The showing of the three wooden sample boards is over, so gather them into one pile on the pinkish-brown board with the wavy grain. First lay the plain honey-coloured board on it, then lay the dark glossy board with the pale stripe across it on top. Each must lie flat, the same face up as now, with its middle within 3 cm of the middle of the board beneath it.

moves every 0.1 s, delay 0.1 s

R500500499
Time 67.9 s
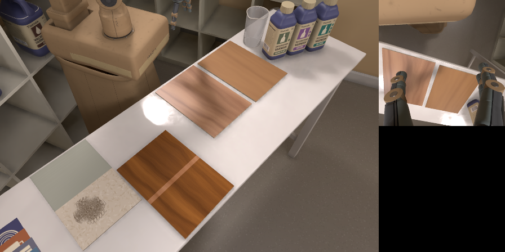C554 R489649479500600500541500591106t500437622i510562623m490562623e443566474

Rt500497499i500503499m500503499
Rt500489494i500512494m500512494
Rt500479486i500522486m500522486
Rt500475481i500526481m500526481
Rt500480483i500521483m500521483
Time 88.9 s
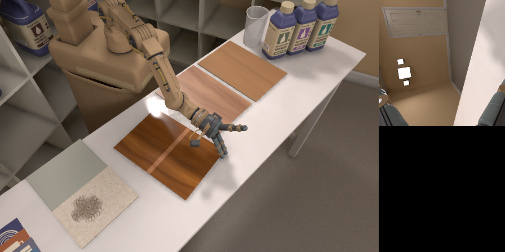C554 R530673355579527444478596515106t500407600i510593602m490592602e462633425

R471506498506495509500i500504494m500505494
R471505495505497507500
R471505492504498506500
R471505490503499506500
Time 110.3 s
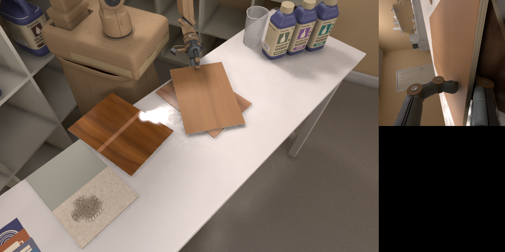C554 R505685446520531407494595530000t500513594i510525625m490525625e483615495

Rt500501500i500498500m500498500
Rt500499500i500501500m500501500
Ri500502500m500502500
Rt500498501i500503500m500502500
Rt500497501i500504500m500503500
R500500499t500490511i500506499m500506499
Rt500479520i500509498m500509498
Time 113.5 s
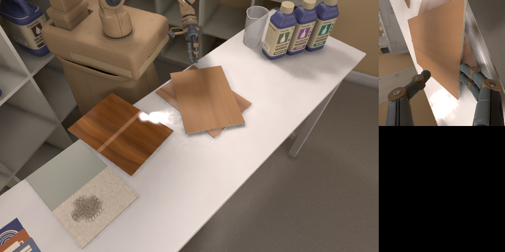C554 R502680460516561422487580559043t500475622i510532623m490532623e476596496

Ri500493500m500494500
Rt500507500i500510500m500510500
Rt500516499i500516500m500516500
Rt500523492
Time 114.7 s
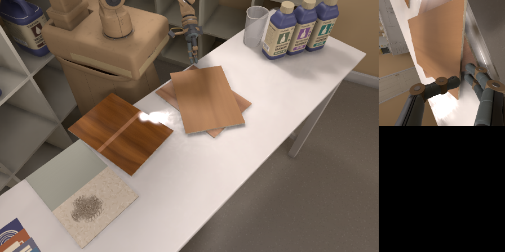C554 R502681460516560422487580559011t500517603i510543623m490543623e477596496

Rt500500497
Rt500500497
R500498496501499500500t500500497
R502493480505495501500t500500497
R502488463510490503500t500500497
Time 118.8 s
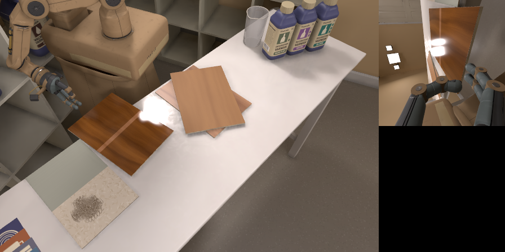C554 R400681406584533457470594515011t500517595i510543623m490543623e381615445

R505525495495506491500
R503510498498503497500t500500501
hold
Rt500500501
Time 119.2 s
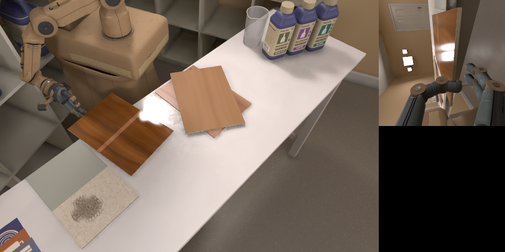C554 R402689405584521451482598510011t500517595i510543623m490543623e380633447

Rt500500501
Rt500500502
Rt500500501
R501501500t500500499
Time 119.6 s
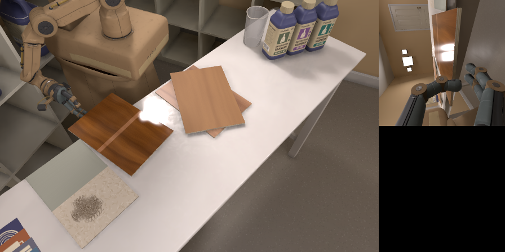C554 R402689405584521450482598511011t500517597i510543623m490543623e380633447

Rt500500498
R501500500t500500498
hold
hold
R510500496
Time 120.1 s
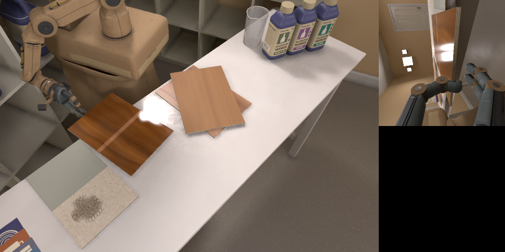C554 R402689405584521450482598511011t500517595i510543623m490543623e380633447

R518500491t500500501
R520500490
R520500490t500500501
R520500490t500500501
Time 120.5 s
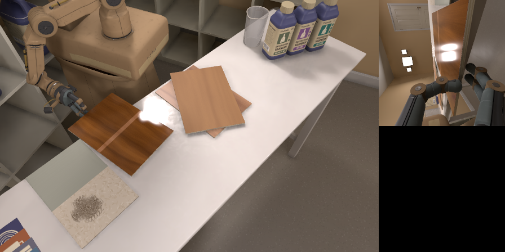C554 R409689402584521451482598511011t500517596i510543623m490543623e382630443

R518500491t500500502
R512500495t500500501
Rt500500499
Rt500500498
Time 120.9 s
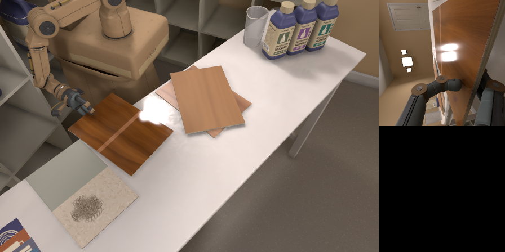C554 R415689399584521451482598511011t500517597i510543623m490543623e384628439

R500500499t500500498
hold
Ri500492500m500492500
Ri500483500m500483500
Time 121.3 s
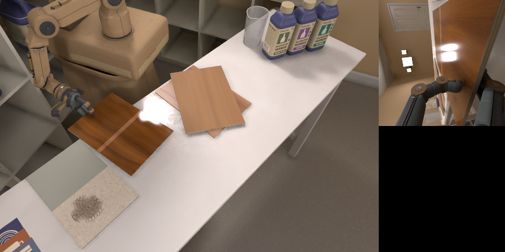C554 R415689399584521451482598511011t500518595i510543623m490543623e384628439

hold
Rt500500501i500486500m500486500
Ri500487500m500487500
Rt500500498i500487499m500486499
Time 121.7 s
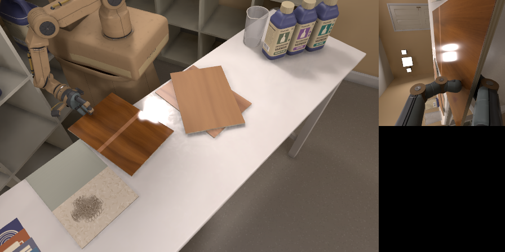C554 R415689399584521451482598511000t500517596i510530624m490530624e384628439

Rt500500496m500487499
hold
hold
Rt500502494
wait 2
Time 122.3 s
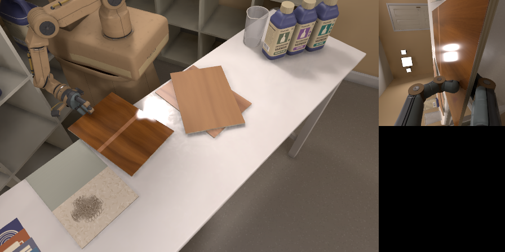C554 R415689399584522451481598511000t500514594i510527625m490527625e384628439

R503491497
R504483494
R504481494499500499500
R503480495498500498500
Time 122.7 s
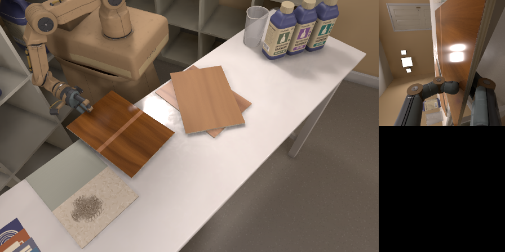C554 R416685397584522451481598511000t500513593i510528625m490527625e385624438

R502478497498500496500
R502477499498500495500
R501485501498500496500
hold
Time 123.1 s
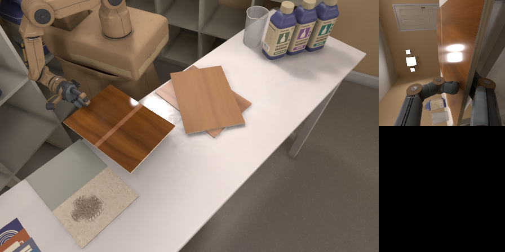C554 R416676396585517450485598509000t500513593i510528625m490527625e385617437

hold
hold
R521506504499496500500
R541511509500493500500
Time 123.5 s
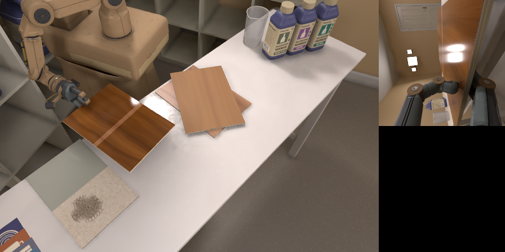C554 R417676396585516450486599508000t500513593i510528625m490527625e385617438

R549508509500492500500
R550502507500491500500
R550496506500491500500
R549492505500491500500
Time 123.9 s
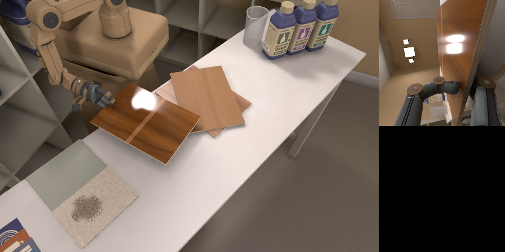C554 R439678400591517461484598507000t500513593i510528625m490528625e392616430

R549490505500490500500
R549489506500489499500
R548491510500488499500
R547494514500486500500
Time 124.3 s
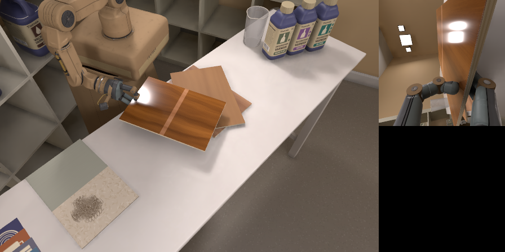C554 R460674403595518476482598505000t500513593i510528625m490528625e406611422

R545500520500484501500
R542507524500484502500
R536513527500484502500
R529517527500485503500
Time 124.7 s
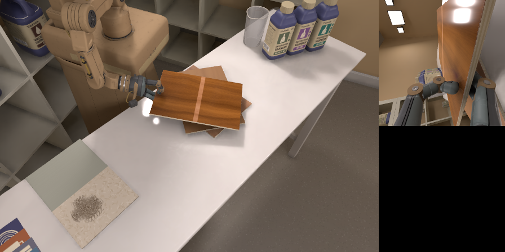C554 R479676413598522499478598500000t500513593i510528625m490528625e423610417

R517518517499491506500
R506517505499496508500
R500510500500499505500
R500503500500500502500
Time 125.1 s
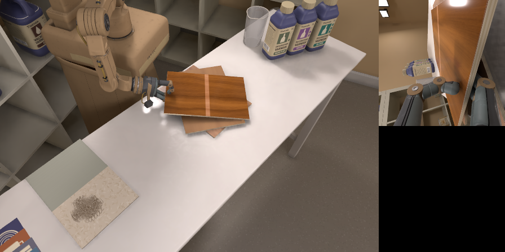C554 R485683419595530510470595497000t500514592i510526624m490526625e431613416

hold
hold
Rt500503503i500494499m500493499
Rt500501501i500498500m500498500
Rt500499500i500501500m500501500
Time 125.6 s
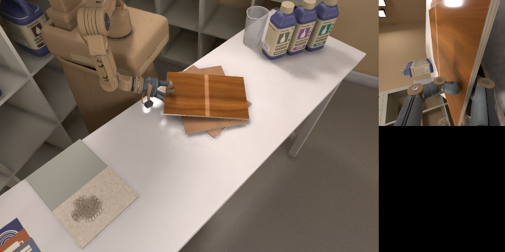C554 R485684419594532510468595497000t500514593i510526624m490526625e432612416

Rt500498499i500501500m500501500
R500499499t500497500i500501500m500501500
R500499499500500501500i500502499m500502499
R499500499499500507500t500489513i500504499m500504499
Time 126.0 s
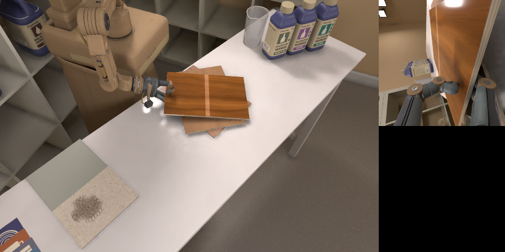C554 R485683419594532510469595497002t500512593i510529625m490529625e432612416

R498500499499500514500t500477523i500506499m500504498
R498500500498500517500t500476522i500504499m500502498
R497501500498500517500t500476516i500503498m500500498
R492501499499500512500t500484508i500501498m500499498
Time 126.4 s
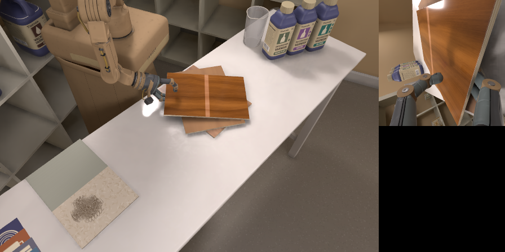C554 R484684419586550508450586495028t500491615i510534624m490533623e434604419

R487500498500500507500t500488504i500500499
R485500498500500504500i500498500m500498499
R484501498t500496501i500496501m500497500
R483501498500500502500i500495501
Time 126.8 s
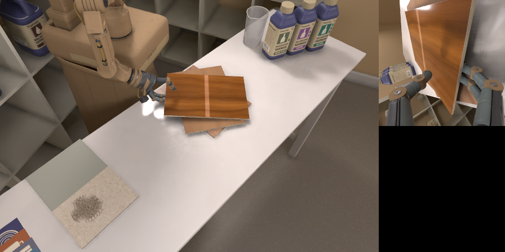C554 R478684419581559508442581494042t500477622i510534622m490532622e433598421

R484499498i500494501
R489489498t500499500i500495500m500498501
R494482499i500496500m500497501
R498487499i500496500m500496501
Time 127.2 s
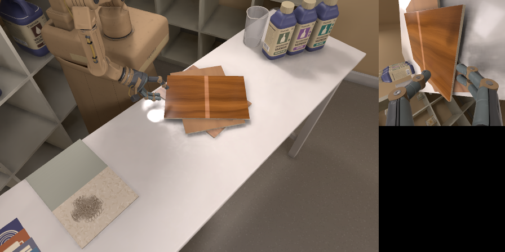C554 R472681418580560508440580494039t500475622i510528623m490530623e428596422

Rm500495500
R501500499
hold
R500497499500499502500t500496500i500503500m500502500
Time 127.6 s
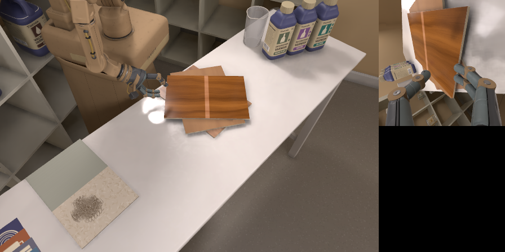C554 R471679418580560508440580494036t500475622i510525623m490525623e427593424

R497480496499499507500t500491500i500508500m500509500
R493462494498498512500t500486500i500514500m500514500
R491455498499500513500t500483500i500517500m500517500
R491458503499502511500t500482500i500519500m500518500
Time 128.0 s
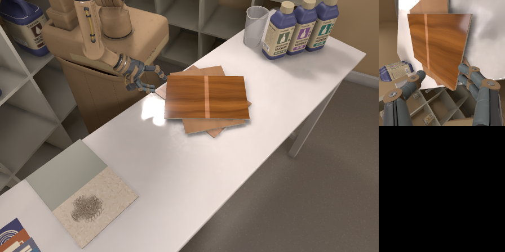C554 R469668416571570508431572492055t500465622i510534623m490534623e429582432

R494475503500501507500t500481500i500519500m500518500
R498492500t500481500i500515500m500519500
Rt500486500i500513500m500515500
Rt500492499i500509499
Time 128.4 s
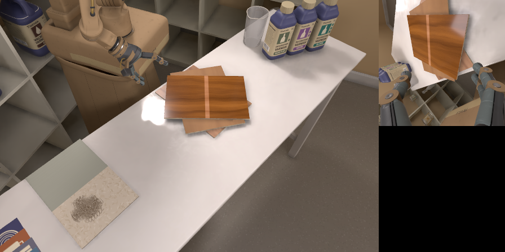C554 R466659417565576506424565493101t500441623i510556624m490558624e430572444

hold
R501500500t500499500
hold
hold
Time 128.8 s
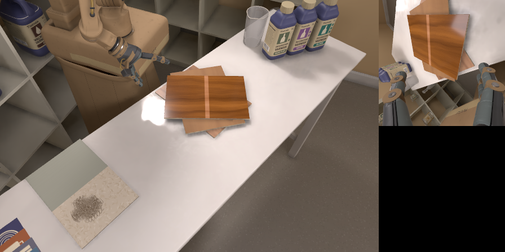C554 R466659417565576507425565493106t500436622i510563623m490563623e430573444

hold
hold
hold
hold
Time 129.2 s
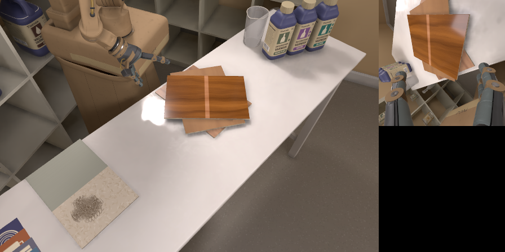C554 R466659417565576507425565493106t500436622i510563623m490563623e430573444

hold
hold
hold
hold
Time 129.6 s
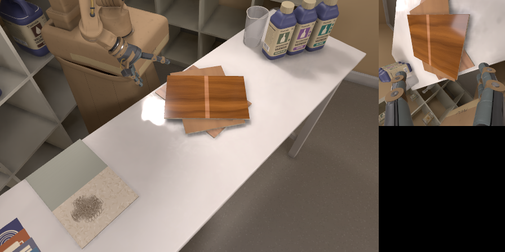C554 R466659417565576507425565493106t500436622i510563623m490563623e430573444

done
